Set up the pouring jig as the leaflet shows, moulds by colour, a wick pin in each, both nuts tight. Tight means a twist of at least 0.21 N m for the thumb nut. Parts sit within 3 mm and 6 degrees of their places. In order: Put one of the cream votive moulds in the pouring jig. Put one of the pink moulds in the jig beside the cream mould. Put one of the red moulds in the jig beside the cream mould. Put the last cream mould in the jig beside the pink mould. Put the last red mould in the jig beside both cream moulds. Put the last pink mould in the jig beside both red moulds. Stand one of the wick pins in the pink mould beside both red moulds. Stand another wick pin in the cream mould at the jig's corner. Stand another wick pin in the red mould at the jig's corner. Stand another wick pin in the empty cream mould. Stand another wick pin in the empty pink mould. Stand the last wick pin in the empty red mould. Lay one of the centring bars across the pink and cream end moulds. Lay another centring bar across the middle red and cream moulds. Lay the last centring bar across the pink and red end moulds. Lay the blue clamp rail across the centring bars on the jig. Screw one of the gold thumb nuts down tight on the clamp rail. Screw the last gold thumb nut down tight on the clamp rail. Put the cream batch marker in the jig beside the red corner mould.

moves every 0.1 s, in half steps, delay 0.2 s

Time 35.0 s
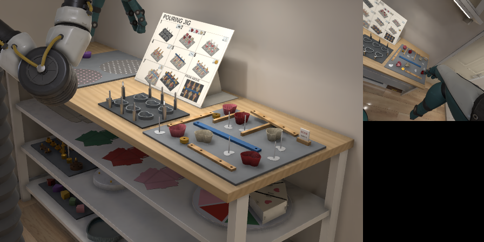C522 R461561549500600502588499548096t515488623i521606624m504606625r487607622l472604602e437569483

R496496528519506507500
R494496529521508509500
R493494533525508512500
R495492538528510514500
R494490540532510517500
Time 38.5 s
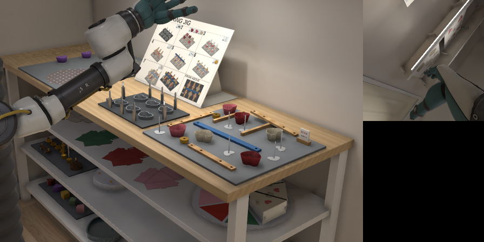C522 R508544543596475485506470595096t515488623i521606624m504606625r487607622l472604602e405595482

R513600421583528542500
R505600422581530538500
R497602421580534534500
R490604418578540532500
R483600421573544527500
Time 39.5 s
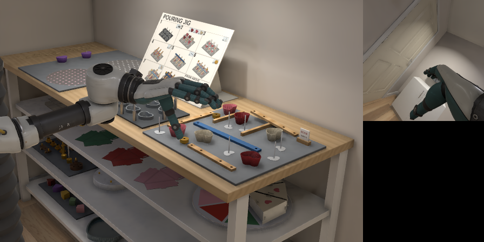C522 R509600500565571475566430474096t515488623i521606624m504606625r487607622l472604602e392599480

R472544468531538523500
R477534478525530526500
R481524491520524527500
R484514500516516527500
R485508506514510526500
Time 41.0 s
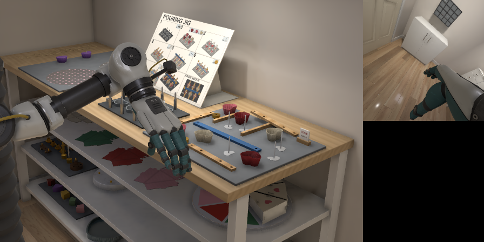C522 R494618494504600498565496424096t515488623i521606624m504606625r487607622l472604602e405596483

R497496504
hold
hold
hold
hold
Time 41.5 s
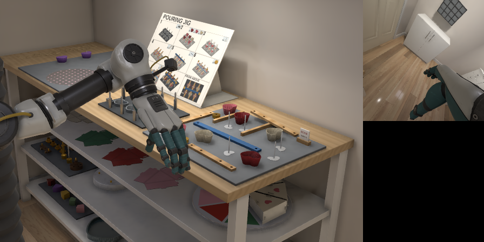C522 R493617495500600500566499425096t515488623i521606624m504606625r487607622l472604602e406595484

R498496502
R495494503
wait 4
Rr500498500
Ri501500500m501500500r500475500l501490505
Ri502500500m502500500r501445484l504460505
Ri502500500r502441459l507438484
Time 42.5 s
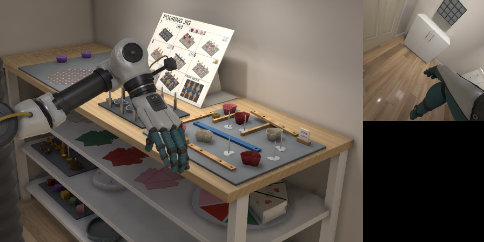C522 R493617495500600500566499425096t515488623i521606624m504606625r488605622l472604602e406595484

Rr502462446l506448457
Rr501487462l503475456
Rr501498484l500497473
Rr501500496l500500493
Rl501500498 B500500501
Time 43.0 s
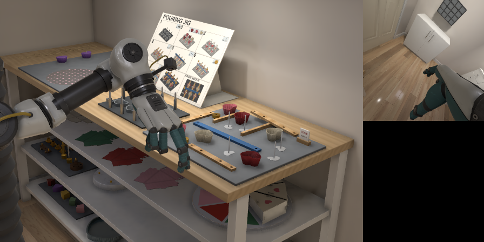C522 R493617495500600500566499425096t515488623i523606624m506606625r490540569l479538566e406595484

Rr500500499l501500498 B500499507
Rl500501497 B500497517
Rl500500499 B500495528
Rl500500499 B499493539
R500498502500500502500 B499492549
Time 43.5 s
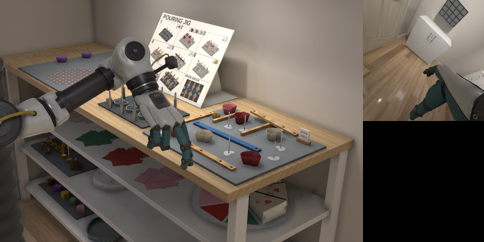C522 R495616500501600500568499427096t515488623i523606624m506606625r490540566l479539560e408595484

B499490559
B500489566
R500498502 B500488572
B500488576
B499487580
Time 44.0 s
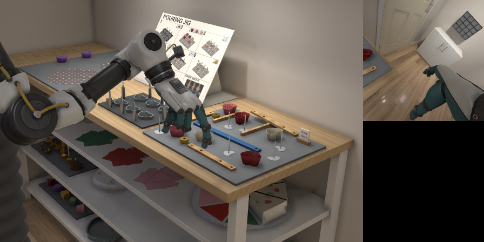C522 R505616526500600500582500443096t515488623i523606624m506606625r490540566l479539560e422595493

B499486581
B500487578
B500487575
B500488573
B500489567
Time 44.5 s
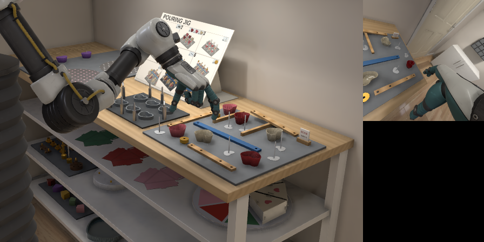C522 R509617566500600500595500469096t515488623i523606624m506606625r490540566l479539560e439595511

B499490559
B499492550
B500494541
B500495529
B499497517
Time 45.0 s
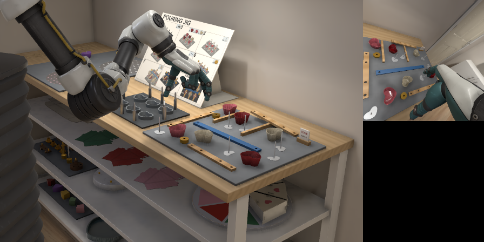C522 R505617597500600500600500491096t515488623i523606624m506606625r490540566l479539560e449595528

B500499507
hold
hold
hold
R515520496500510500500t500506501i501490501m500493500
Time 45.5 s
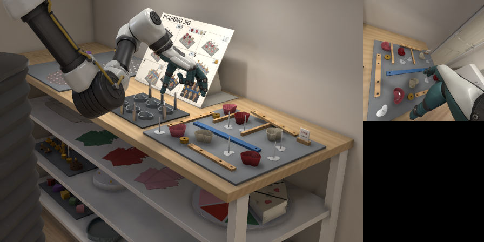C522 R503617603500600500600500495096t515488623i523606624m506606625r490540566l479539560e451595533

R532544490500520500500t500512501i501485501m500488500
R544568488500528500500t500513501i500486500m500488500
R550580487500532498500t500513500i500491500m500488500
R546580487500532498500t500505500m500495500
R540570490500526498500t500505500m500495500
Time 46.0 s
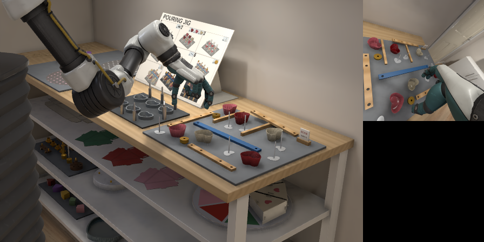C522 R510627601499600500598500480077t515500624i524590625m506594625r490540566l479539560e451595534

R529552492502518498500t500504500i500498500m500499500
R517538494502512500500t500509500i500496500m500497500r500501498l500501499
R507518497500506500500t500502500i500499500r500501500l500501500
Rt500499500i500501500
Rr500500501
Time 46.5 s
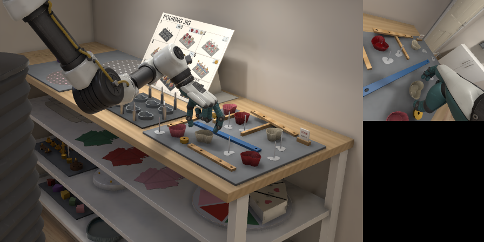C522 R519643599499600500593501463061t515510624i524585625m506588625r490540565l479539559e450595540

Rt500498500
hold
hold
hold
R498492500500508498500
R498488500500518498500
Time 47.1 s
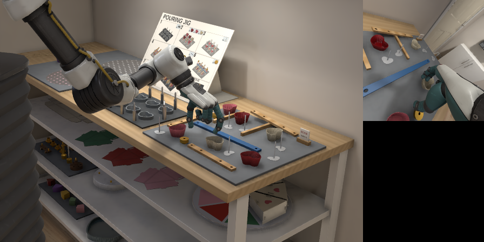C522 R519643599500600500593500463064t515508624i524586625m506587625r490541566l478540560e450595541

R498484500500526500500
R498484500500528500500
R498486500500526500500
R498488500500522500500
R498490500500518500500
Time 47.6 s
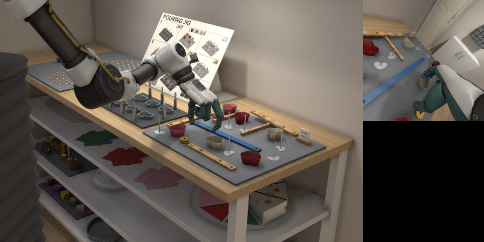C522 R519641599500600500584500446064t515508624i524586625m506587625r490541566l478540560e450594545

R496492499500514500500
hold
R498494500
hold
hold
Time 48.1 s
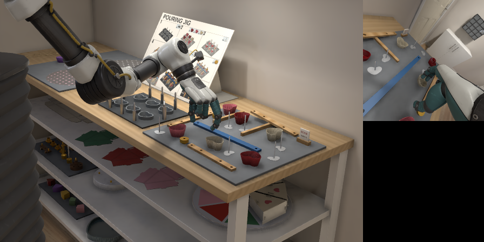C522 R519639599500600500577500437064t515508624i524586625m506587625r490541566l478540560e450593550

hold
B502501500
B508505500
B517510500
B526516500
B534520500
B540524499
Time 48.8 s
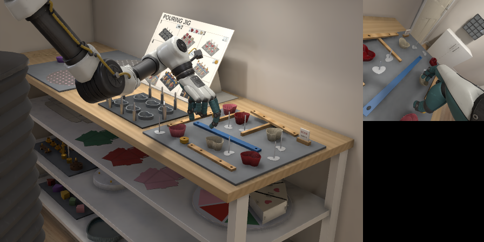C522 R518639603500600501577500437064t515508624i524586625m506587625r490541566l478540560e449593554

B543526499
B545528499
B545527499
B543526499
B539523499
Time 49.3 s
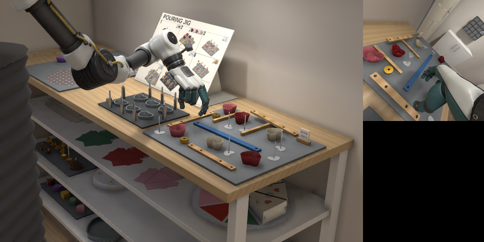C522 R510639629500600500577500437064t515508624i524586625m506587625r490541566l478540560e442593577

B533519500
B526515500
B517510500
B508505499
hold
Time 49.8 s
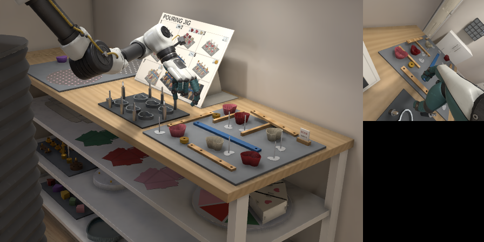C522 R505639649500600500577500436064t515508624i524586625m506587625r490541566l478540560e437593598

hold
hold
hold
hold
hold
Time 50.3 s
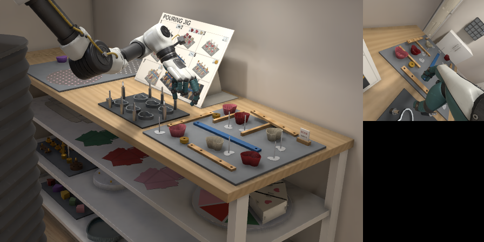C522 R505639649500600500577500436064t515508624i524586625m506587625r490541566l478540560e436593600

hold
hold
R506492475500508500500t500503500i500497500m500496500
R515486452500518500500t500504500i500498500m500498500
R525486427500526500500t500509500i500496500m500496500r500500498l501500498
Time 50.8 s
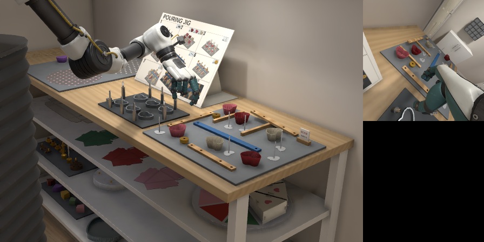C522 R505639650500600500577500436064t515508624i524586625m506587625r490541566l478540560e436593601

R531490414500532500500t500502500i500499500m500499500r500499500l501500500
R534494406500534500500t500507500i500496500m500495500r500500499l500500499
R532496406500536500500t500497500i500499500m501500500r500500501l500500501
R532496404500536500500
R532498404500536500500i500501500
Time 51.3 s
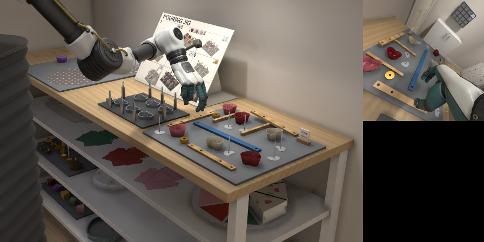C522 R512638632500600501561500420054t515514624i524583625m506583625r490540565l479539559e444590589

R534500404498536502500i500501500
R534504406498536502500
R534506408500534500500
R531506412500532500500
R526506421500530500500
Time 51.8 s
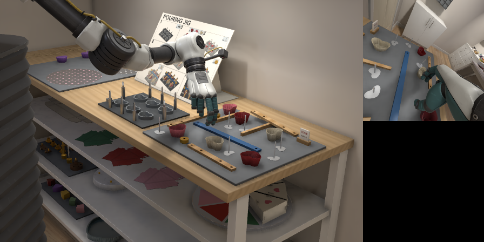C522 R522639605500600500529500404057t515511624i524582625m507583625r490540566l479539559e454580575

R520508434500526500500
R515510454498518500500
R508510471498512500500
R500506488
R497500495
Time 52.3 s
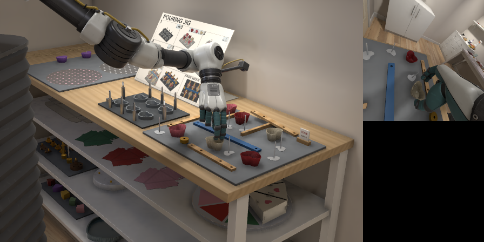C522 R528642588500600500507500400057t515511624i524582625m507583625r490540566l479539559e459574570

hold
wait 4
R498494502
hold
R496494499
hold
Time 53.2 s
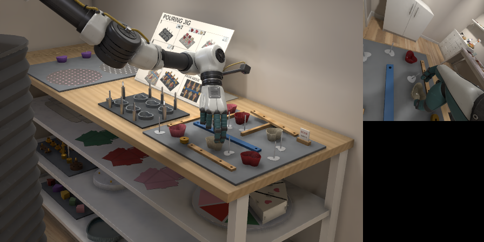C522 R529643587500600500506500400057t515511624i524582625m507583625r490540566l479539559e459574572

hold
hold
R495508503
R495520505
R493524505
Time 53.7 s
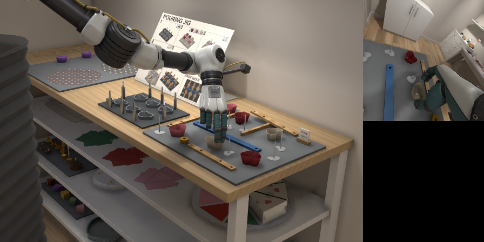C522 R528643587500600500506500400057t515511624i524582625m507583625r490540566l479539559e459574571

R495518503
R496508499
hold
hold
hold
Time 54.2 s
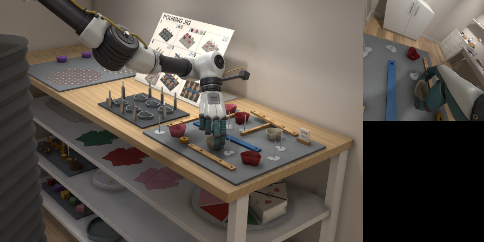C522 R528648588500600500506500400057t515511624i524582625m507583625r490540566l479539559e457578576

hold
Rt500505500i500495500m500495500
hold
Rt500505500i500495500m500495500
Rt500504500i500495500m500495500
Rt500504500i500495500m500495500
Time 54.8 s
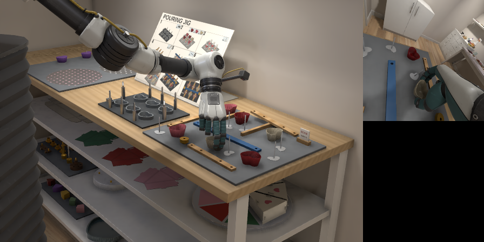C522 R528648588500600500506500400049t515515624i524578625m507579625r490540566l479539559e456578576

Rt500499500i500499500m500495500
Ri500501500m500495500
Rm500495500
Rt500502500i500498500m500499500
Rt500507499i499495499m500498499r500500499l500500499
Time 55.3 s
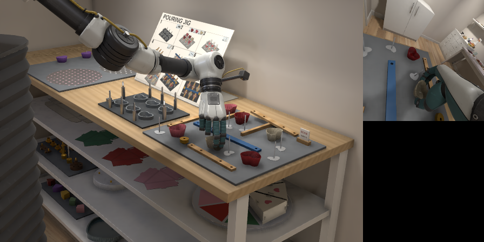C522 R528648588500600500506500400045t515514625i524577626m507572626r490540566l479539559e456578576

Rt501512498i499493499m499497498r500500497l500500497
Rt501514498i499492499m499495498
Rr500500497
Ri499491499r500500497l501501498
Rl501501498
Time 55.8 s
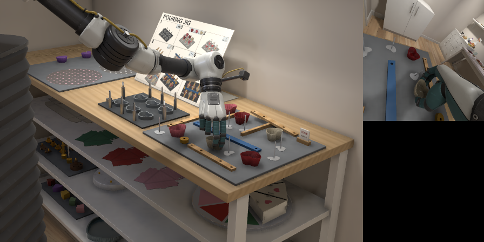C522 R528648588500600500506500400039t515518624i524576626m506569624r490540563l479540557e456578576

Rt501507499i499492499m501499500r500500497l501501498
Ri499493499r500500497l500500498
Rt501508499l500500498
R498488500r500501497l500500498
R498478500
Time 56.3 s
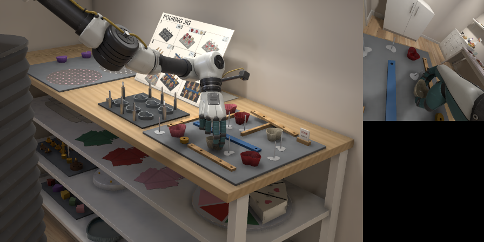C522 R528648588500600500506500400039t515518624i524575626m506569624r490540560l479541554e456578576

R494470499500498498500
R484472498500490500500r499501499l500501499
R476474499500480500500
R466476499500474500500
R464478501502472500500
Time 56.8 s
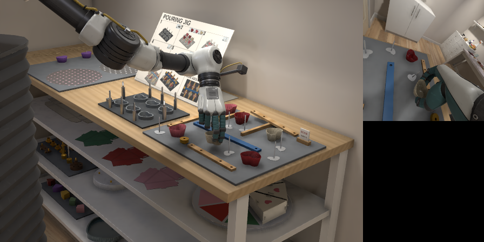C522 R527644588500600500511500401039t515518624i524575626m506569625r490542557l479541552e458575570

R465482501502474502500t501509499i499492499m500498500r500501499
R472486500500478502500t501511499
R480490501500484500500t501509499
R488492502500490500500t501508499i499493499
hold
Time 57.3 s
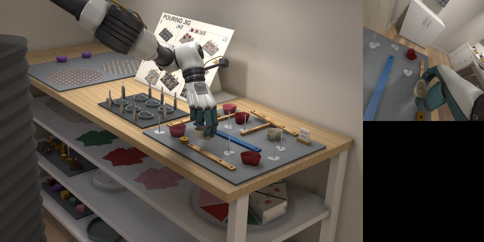C522 R519640588501600500532500405039t515518624i524575626m506569625r490542556l478542551e462561554

hold
hold
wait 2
B499499500
B494497500
B488493500
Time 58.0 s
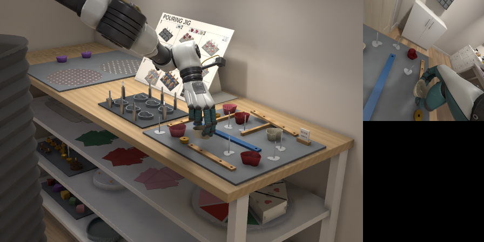C522 R518640588500600500535500406039t515518624i524575626m506569625r490543556l478542551e463557553

R497496495 B482489500
B477486500
B472484500
B468481500
R496494499 B465479500
